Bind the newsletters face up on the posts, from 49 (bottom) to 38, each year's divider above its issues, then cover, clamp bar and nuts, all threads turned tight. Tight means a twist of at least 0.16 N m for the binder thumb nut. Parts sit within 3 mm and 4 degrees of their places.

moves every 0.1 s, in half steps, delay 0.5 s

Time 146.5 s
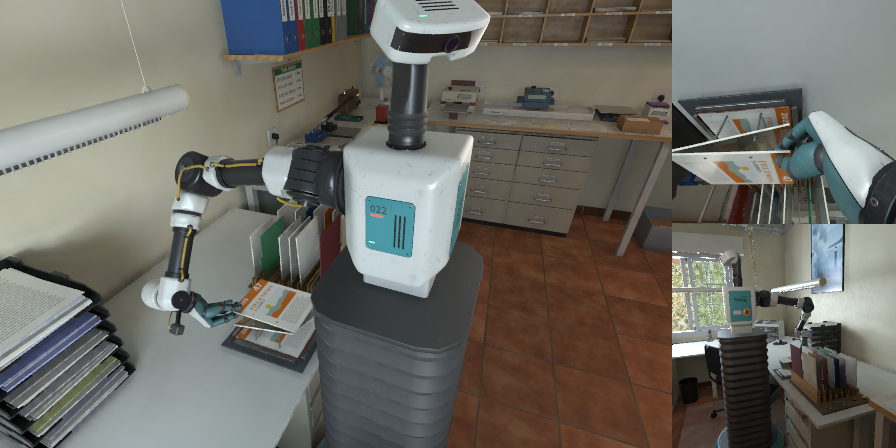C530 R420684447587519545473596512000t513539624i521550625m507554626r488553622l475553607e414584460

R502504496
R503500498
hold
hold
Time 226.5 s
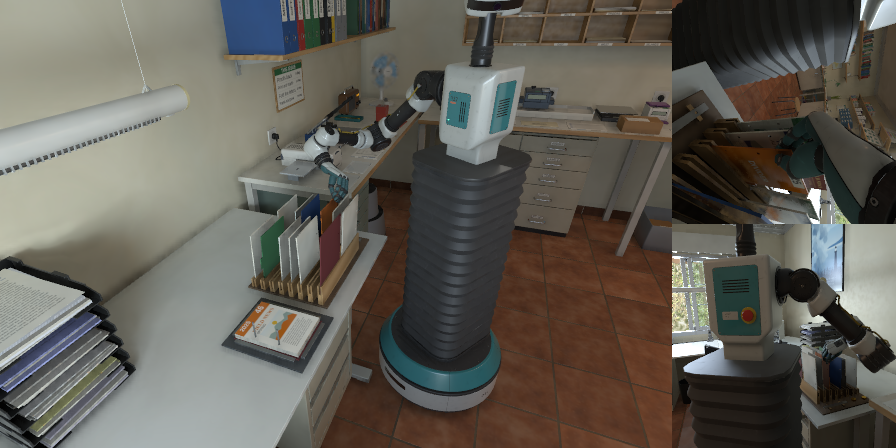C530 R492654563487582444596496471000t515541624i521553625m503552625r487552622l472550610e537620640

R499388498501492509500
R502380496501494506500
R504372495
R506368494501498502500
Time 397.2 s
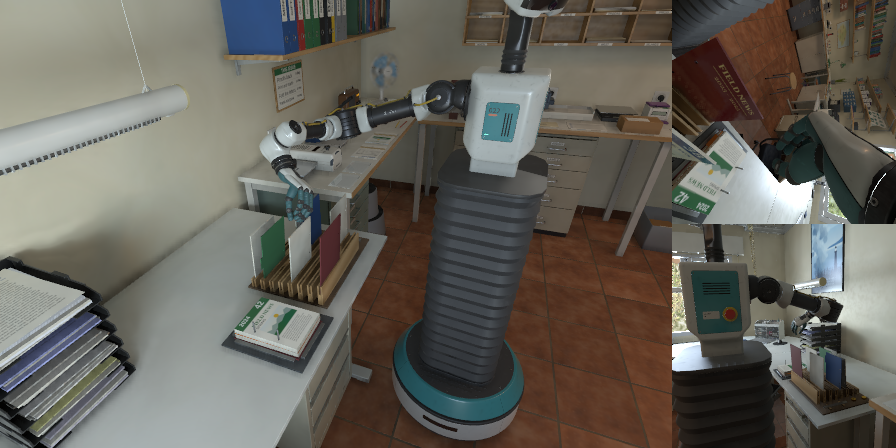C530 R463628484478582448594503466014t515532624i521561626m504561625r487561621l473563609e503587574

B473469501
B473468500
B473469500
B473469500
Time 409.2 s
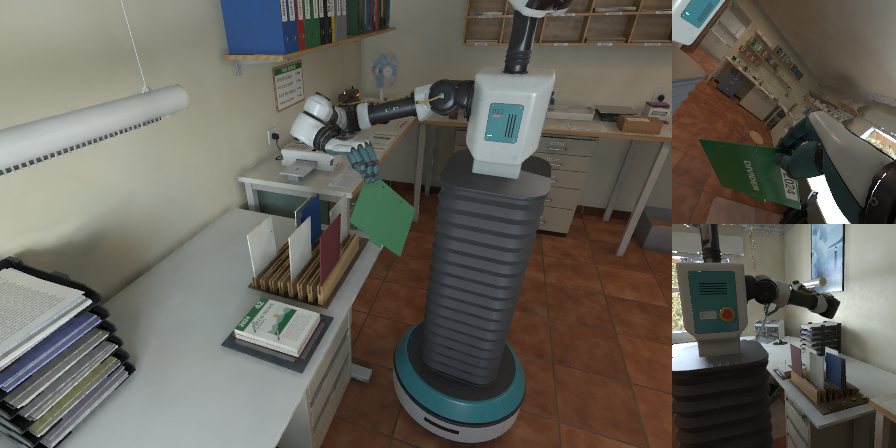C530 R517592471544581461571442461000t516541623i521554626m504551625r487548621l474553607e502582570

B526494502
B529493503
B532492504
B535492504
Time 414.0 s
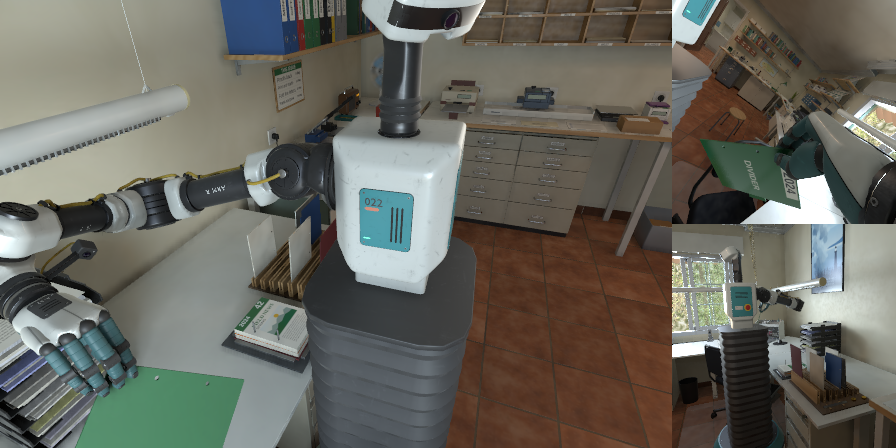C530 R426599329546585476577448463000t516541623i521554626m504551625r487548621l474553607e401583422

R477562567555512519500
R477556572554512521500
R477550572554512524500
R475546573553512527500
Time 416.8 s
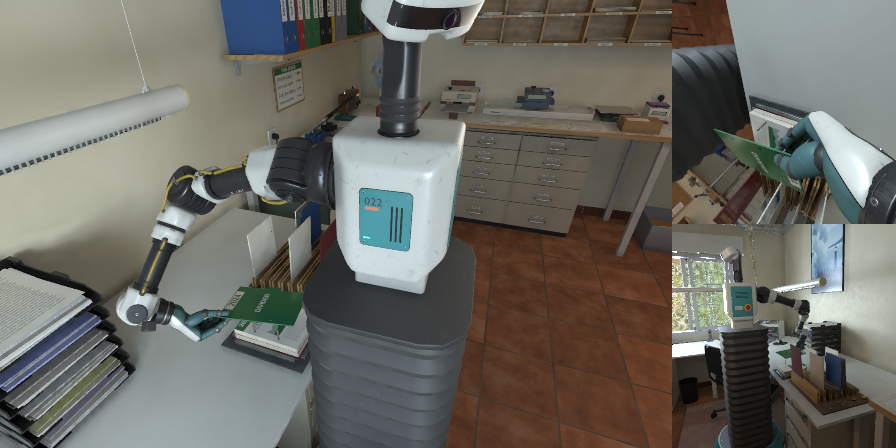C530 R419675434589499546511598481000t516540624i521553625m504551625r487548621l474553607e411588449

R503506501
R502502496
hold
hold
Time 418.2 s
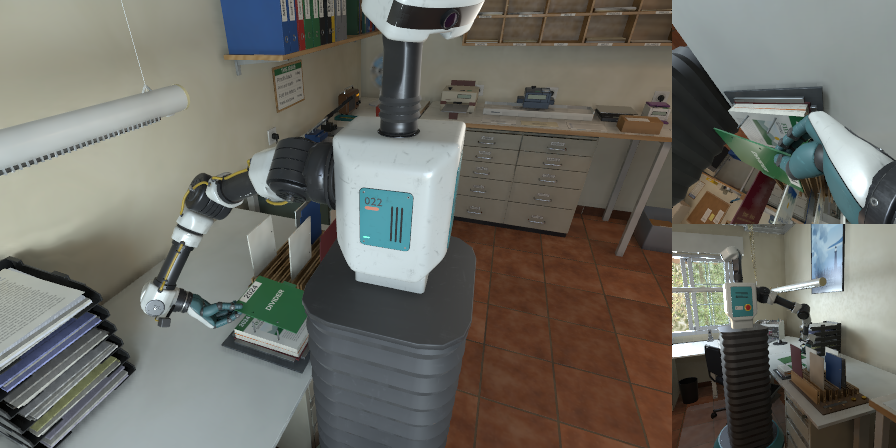C530 R422682447596494529507600497000t516540624i521552625m504551625r487548621l474553607e418595454

R502498496
R502502496498500501500
R501506495497500502500
R500508496495500503500
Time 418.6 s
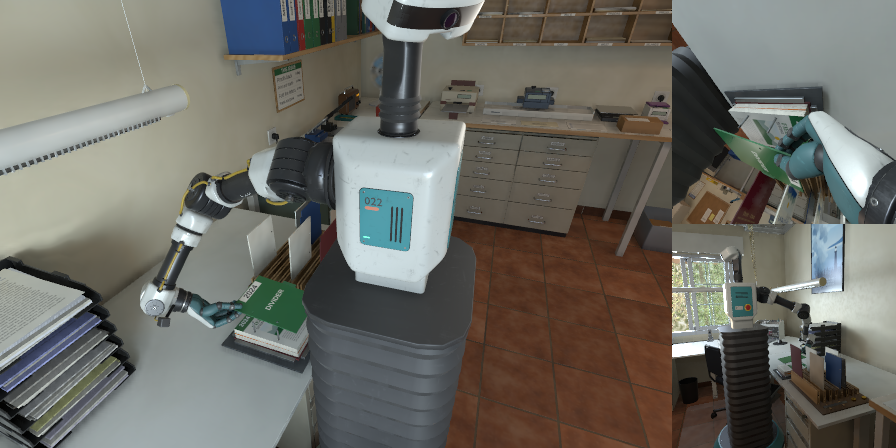C530 R421682447596494529507600497000t516540624i521552625m504551625r487548621l474553607e418595454

R500510493495500503500
R501512495495500503500
R500512496
R502512499
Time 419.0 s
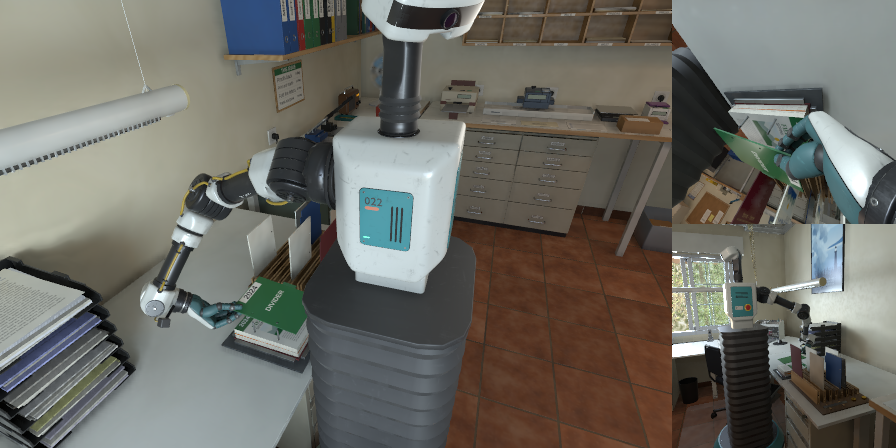C530 R421682447596495529506600497000t516540624i521552625m504551625r487548621l474553607e418596454

R502514496
R503514498
R502512496501500502500
R503510498502500503500
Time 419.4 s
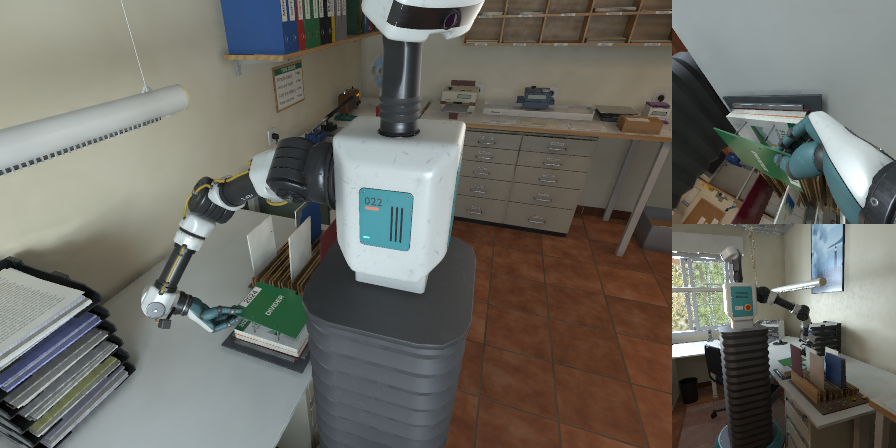C530 R421686446596498529504600493000t516540624i521552625m504551625r487548621l474553607e419598454

R502506499503500505500
R503502498
hold
R503498498
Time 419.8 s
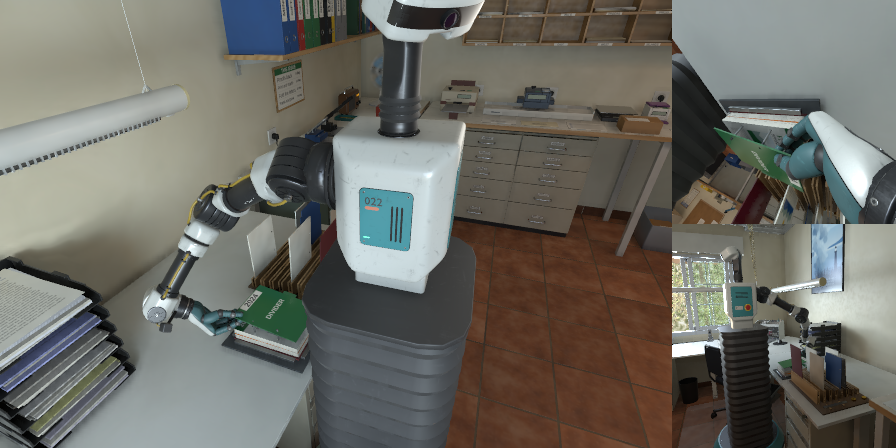C530 R421689446596498529504600493000t516540624i521552625m504551625r487548621l474553607e422603453

R502498499500500500500
hold
hold
R502498499499500503500
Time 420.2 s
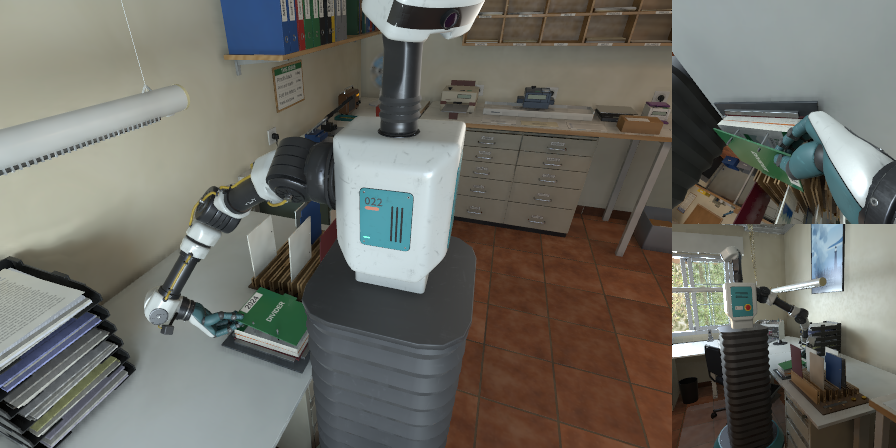C530 R421691446596500529501600494000t516540624i521552625m504550625r487548621l474553607e423604453

R502498499500498507500
R500498500496498514500
R498500501495498519500
R498500501493498523500
R500500500494498525500
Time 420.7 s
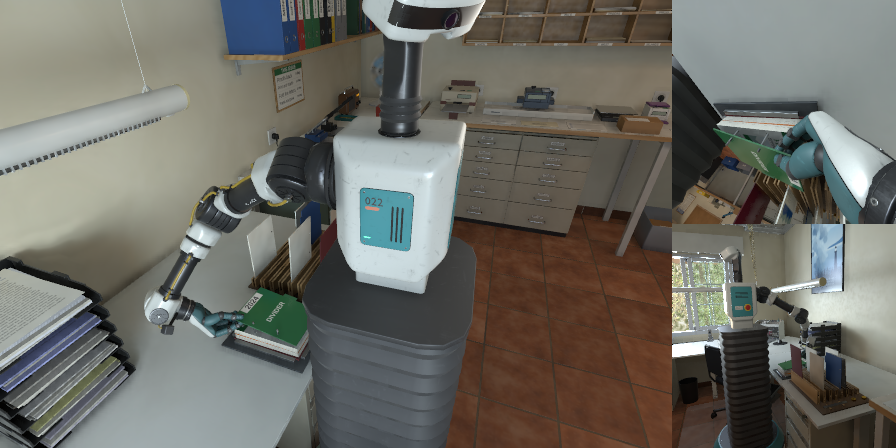C530 R421691446596501529501600494000t516539624i521552625m504550624r487548621l474553607e423604453

R502498499493498523500r501494497
R504498500494498517500
R506496499495500512500r502493497
R506496499496500509500
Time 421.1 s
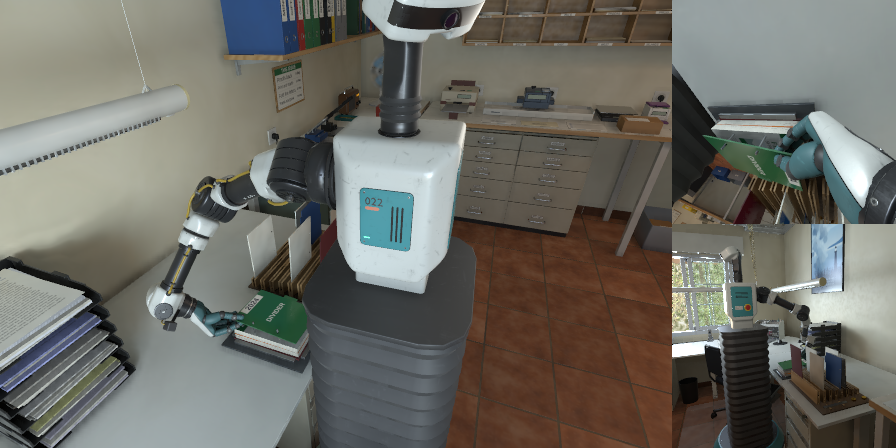C530 R421692446595511530491599491000t515539624i521551625m504551625r487550622l474553607e421598455

hold
hold
hold
R503496501t499517493i499489495m500496498r501497499
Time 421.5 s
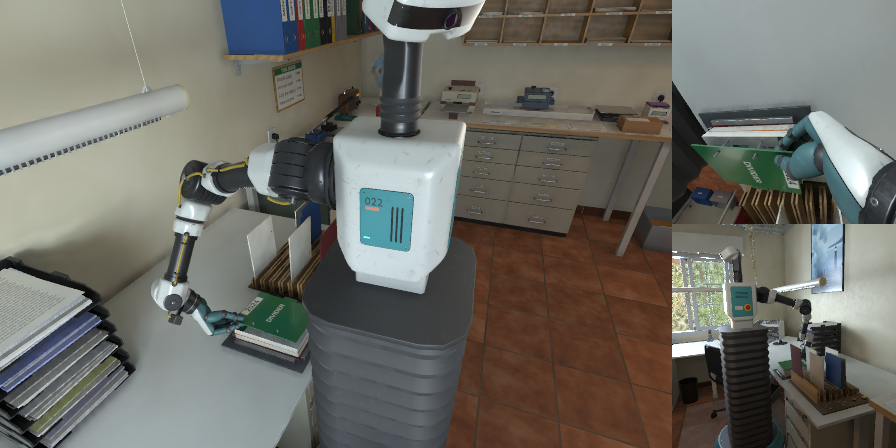C530 R421693446592525530479597486000t514539624i521551625m504551625r486551622l474553607e416587456

R501496502t501500500i500499500m500499500r500499500
R495498503t500498500i500502500m500502500r500502500l500502500
R489498504t499496500i500504500m500504500r500503499l500505500
R477498509501500502500t499494500i500511501m500509500r500511499l499508501
R468498509t500494500i500509500m500511500r500511500
R462492511500498500500t500498500i499505500m500510500r501507500l499505502
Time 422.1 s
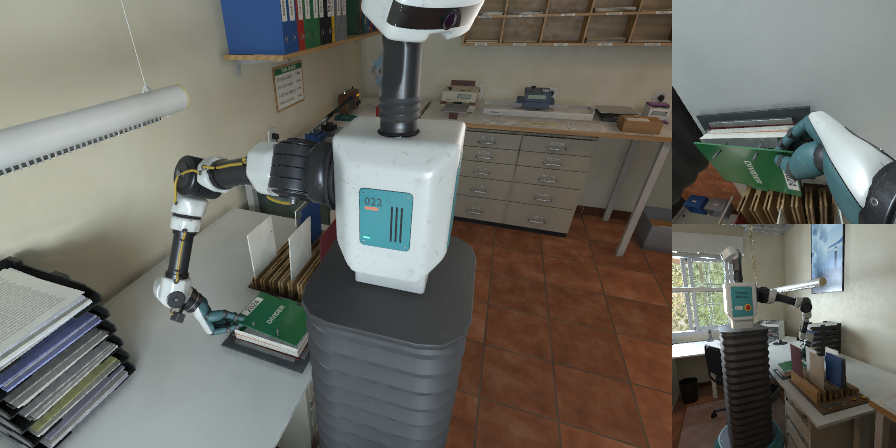C530 R421693446591528530476596485000t514539624i521551625m504551625r487550622l474553607e414583456

R464486505497496499500m500504500l499503501
R473480486492488498500m500499500
R485478462486478496500
R498478429476464495500l500501500
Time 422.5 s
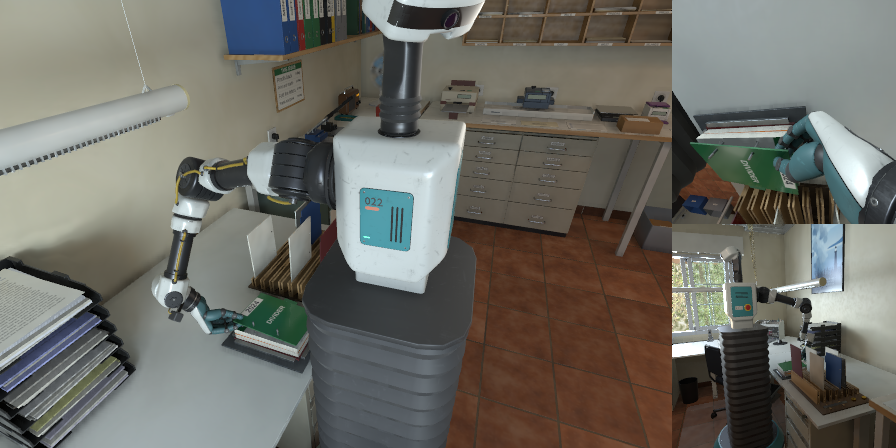C530 R419693447591528530475596485006t515534624i522556626m504555625r487555622l474557607e415585456

R511480408469454495500m500499500
R517482390465446495500
R516482386463444496500
R514476385462444499500
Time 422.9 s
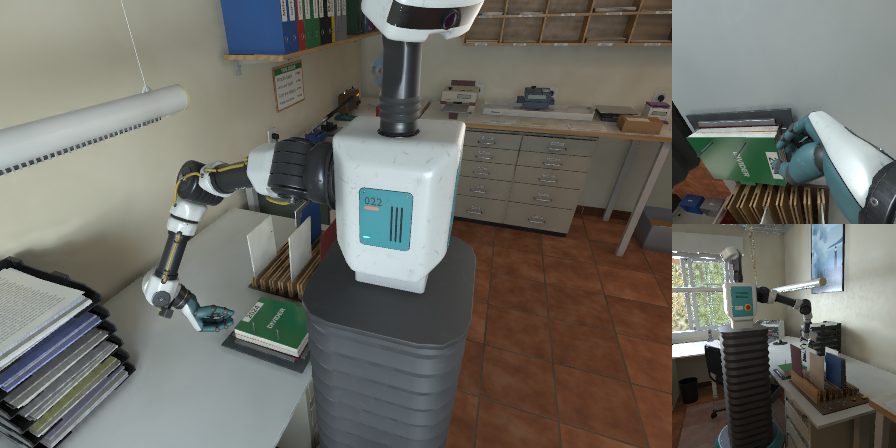C530 R412692449590528532476596482016t515532624i521562626m504564625r488562622l473563609e414586455

R513472383462442502500
R510464383462442506500
R509460381461444509500
R507452387460444512500
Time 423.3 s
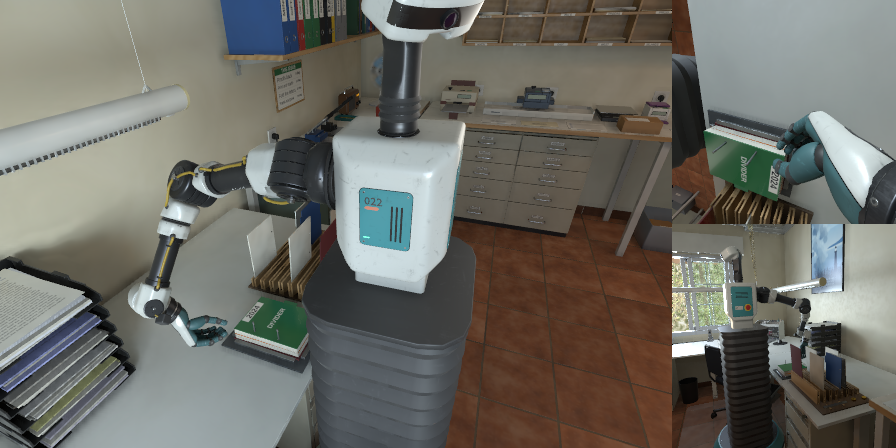C530 R412689433579534551488590459014t515532624i521561626m504562625r488562622l473564609e411585451

R507448387461444513500
R500442391461446513500
R495442396460448512500
R481444409460446507500
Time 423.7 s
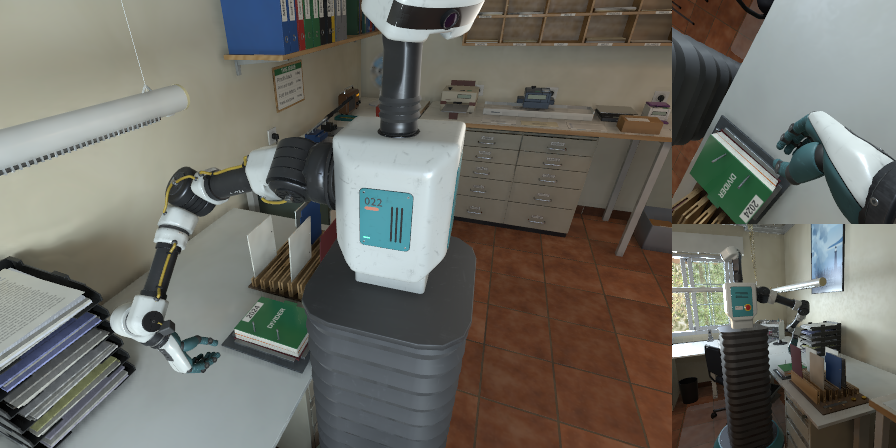C530 R413685411555550567508577436014t515532624i521561626m504561625r488562622l473564609e411589447

R471448420462446502500
R457452430461448497500
R446456436458448492500
R443454439455448491500
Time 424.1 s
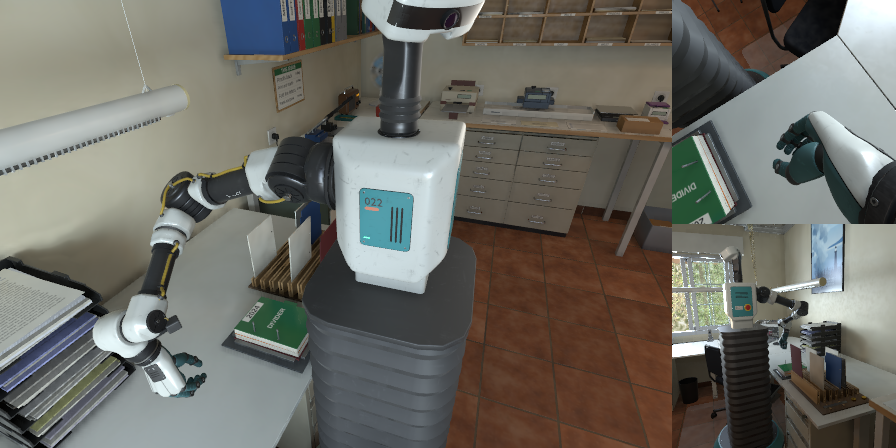C530 R412676389523571566529560425014t515532624i521561626m504561625r488562622l473564609e409591443

R445452438454448492500
R447448438451450496500
R449444437448452498500
R453440440447456501500
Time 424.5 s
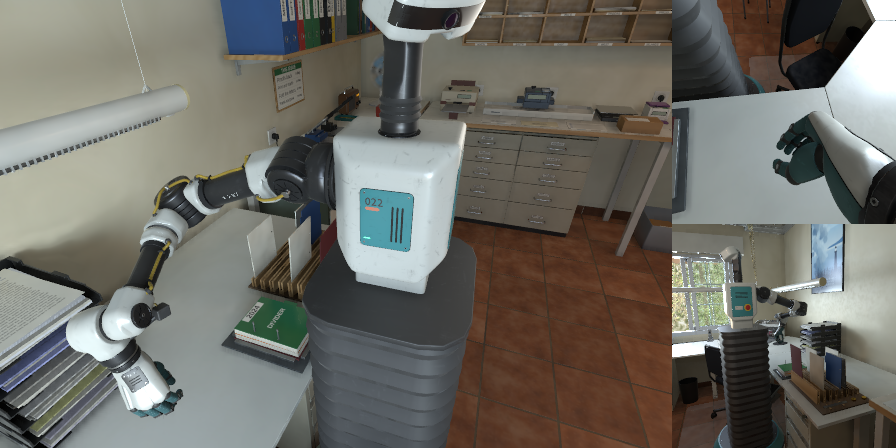C530 R405667372500587549555541427014t515532624i521561626m504561625r488562622l473564609e407591438

R454434439446456504500
R458430441444458507500
R459426443442462508500
R463430450446468511500
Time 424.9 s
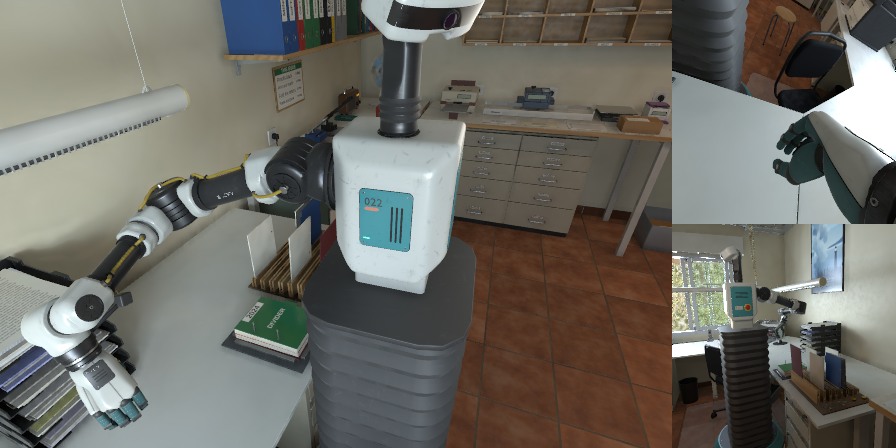C530 R394658359492598517580517442014t515532624i521561626m504561625r488562622l473564609e405589433

R470436457455474510500
R480452470466480509500
R488466479478488506500
R495482491489494504500
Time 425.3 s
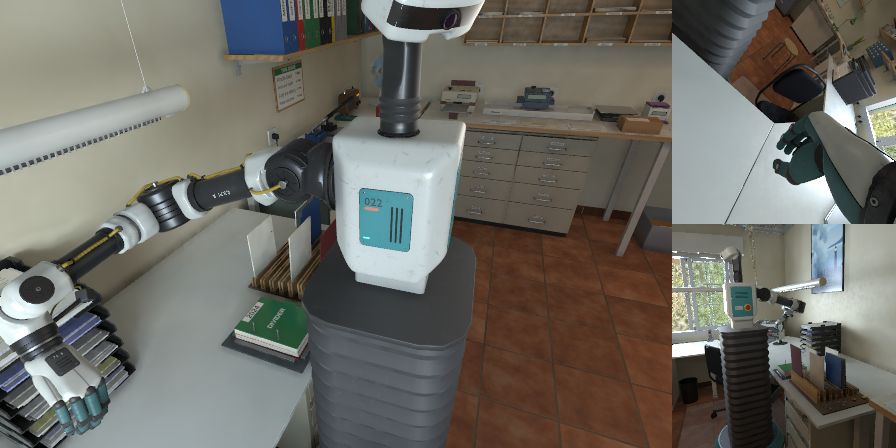C530 R384646345491597479594501465014t515532624i521561626m504561625r488562622l473564609e403587429

hold
R503496501
hold
hold
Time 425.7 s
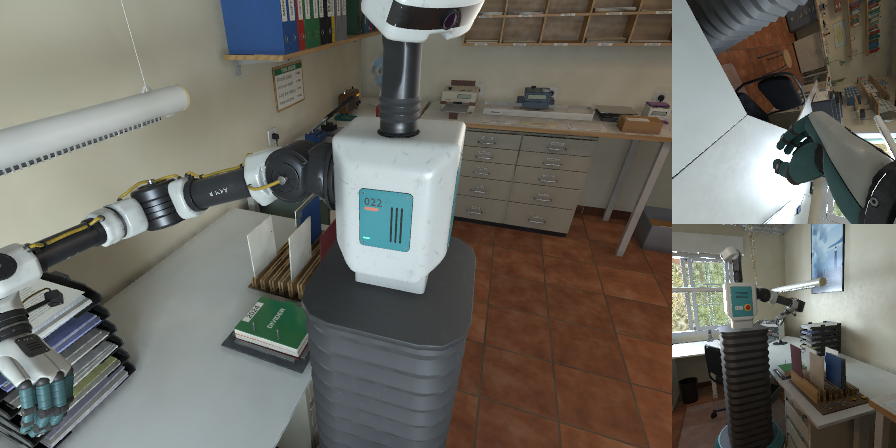C530 R377634335492585448599499483014t515532624i521561626m504561625r488562622l473564609e402585426

hold
hold
R504498502
hold
hold
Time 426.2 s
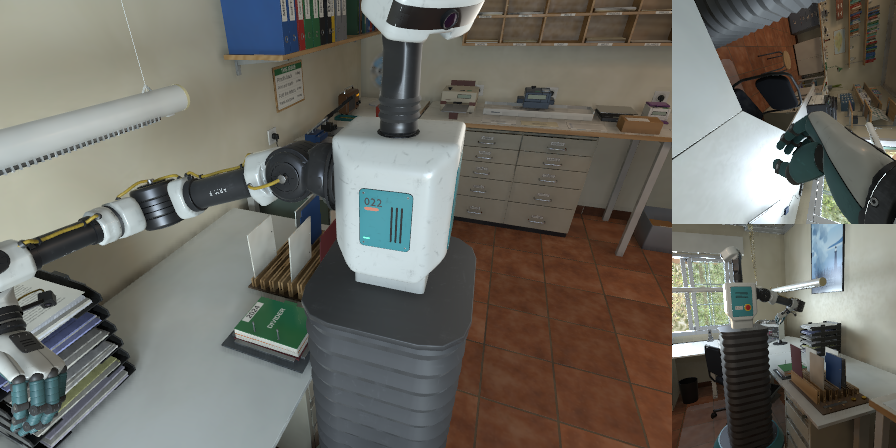C530 R376631334492582443599500486014t515532624i521561626m504561625r488562622l473564609e402585426

R503498501
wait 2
B499500500
B494501499
B487503498
B479504497
B472505497
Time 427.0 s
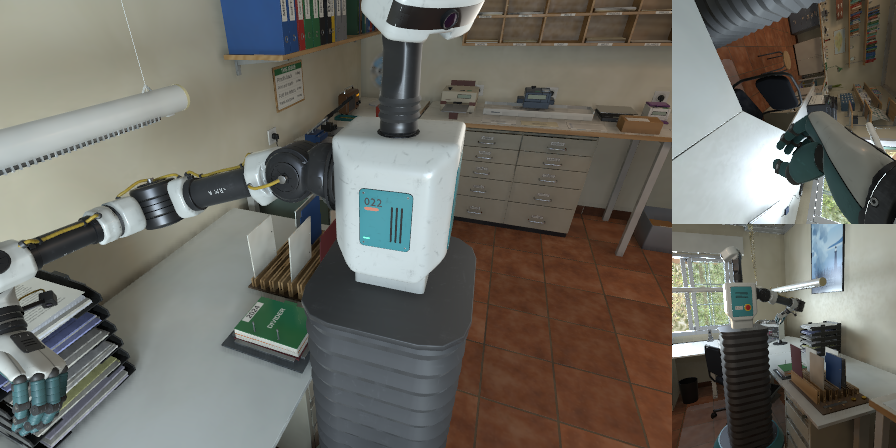C530 R376632334492582443599500486014t515532624i521561626m504561625r488562622l473564609e402585426

B464507496
B458509495
B452510494
B447510493
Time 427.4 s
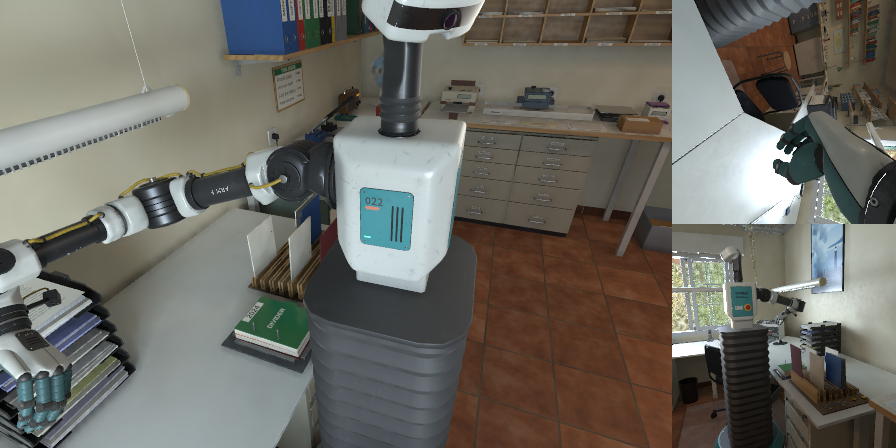C530 R378632337492582444599500485014t515532624i521561626m504561625r488562622l473564609e403584429

B441511493
B439512492
B434514492
B432514491
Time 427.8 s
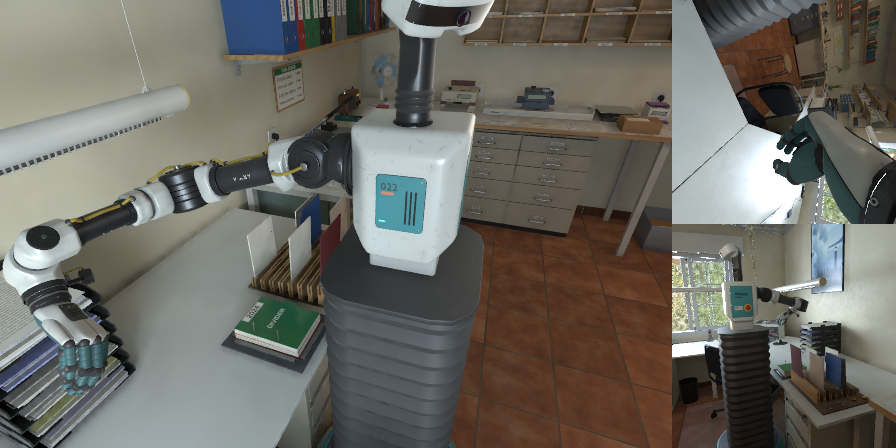C530 R385632353491582444599500484014t515532624i521561626m504561625r488562622l473564609e411584443

B429514491
B427514491
B426515491
B427515491
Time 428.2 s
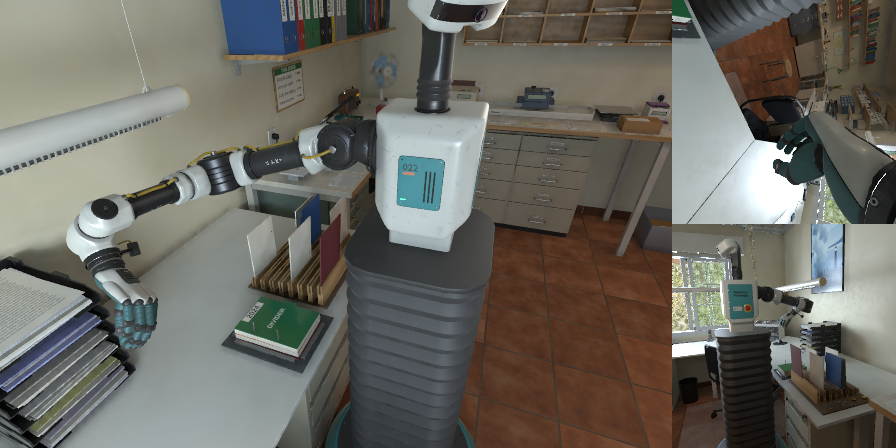C530 R397632378490582444598500482014t515532624i521561626m504561625r488562622l473564609e424584466

B428515491
B429515491
B431514491
B434513491
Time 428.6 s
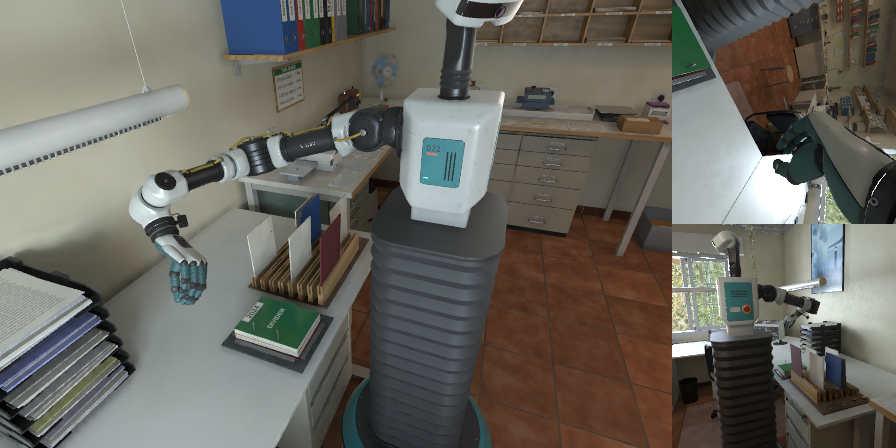C530 R413632408488582444598500479014t515532624i521561626m504561625r488562622l473564609e442585494

B437512492
B442512493
B447511493
B452510494
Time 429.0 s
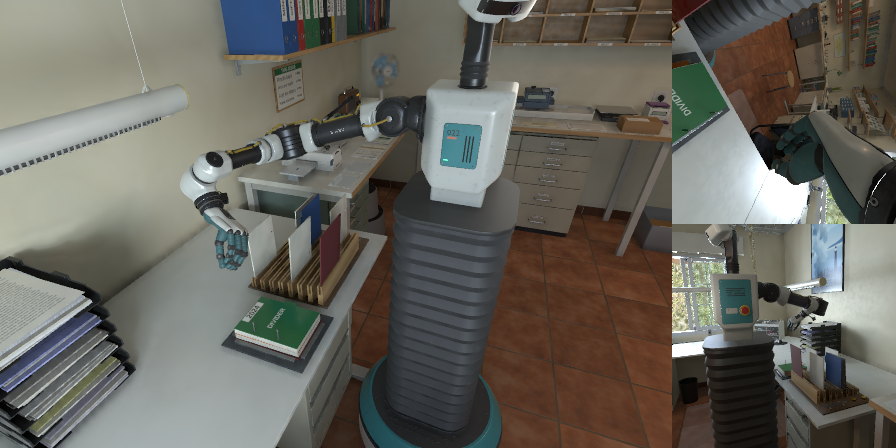C530 R429632437487582444597500477014t515532624i521561626m504561625r488562622l473564609e460585523

R502498496500500500500 B459508495
B466507496
R499500494 B472505496
B479504497
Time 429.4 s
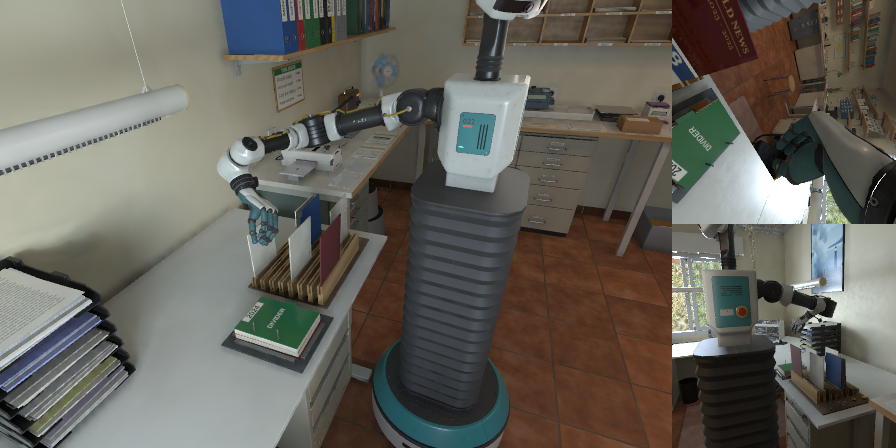C530 R444632462485582445597500475014t515532624i521561626m504561625r488562622l473564609e477585547

B486502498
hold
B496500500
B492498499
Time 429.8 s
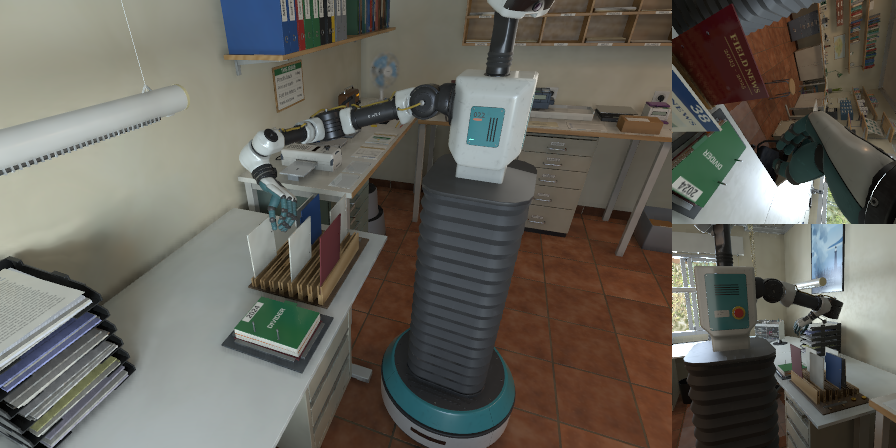C530 R454632478484582445596500473014t515532624i521561626m504561625r488562622l473564609e489585564

B485495498
B478492497
B470490496
B464488496
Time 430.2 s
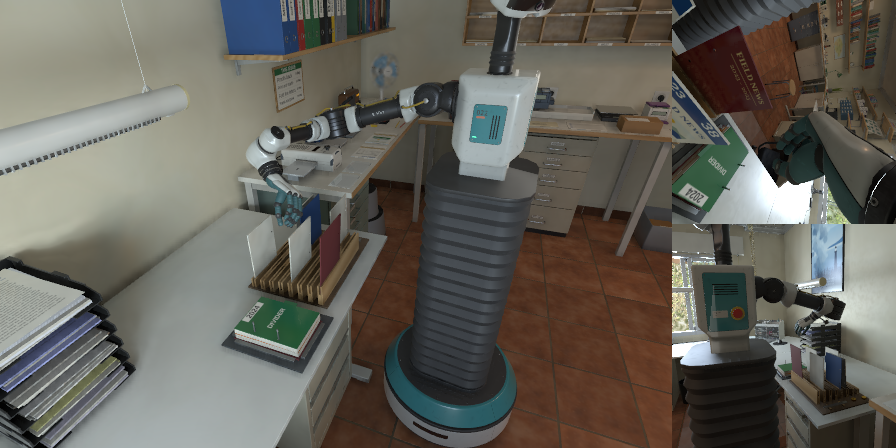C530 R456632483484582445596500473014t515532624i521561626m504561625r488562622l473564609e493585570

B460486495
B456485494
B453484494
B450483494
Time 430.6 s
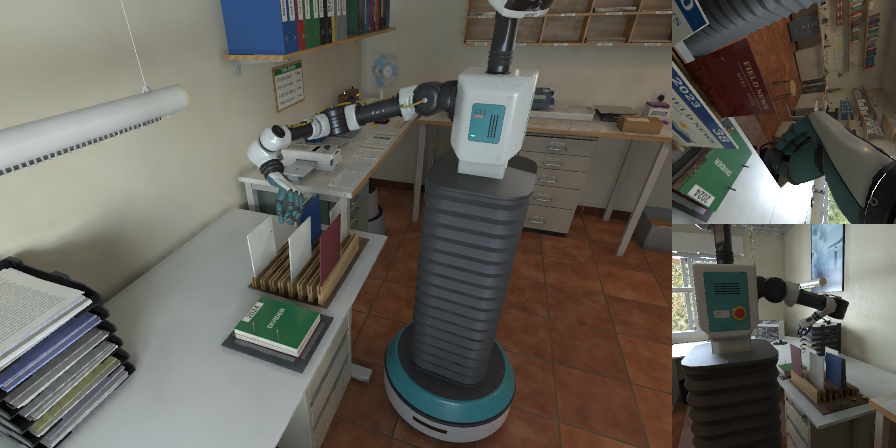C530 R456632490484582445596500472014t515532624i521561626m504561625r488562622l473564609e494584576

B448483493
B447483493
B448483493
B450483493
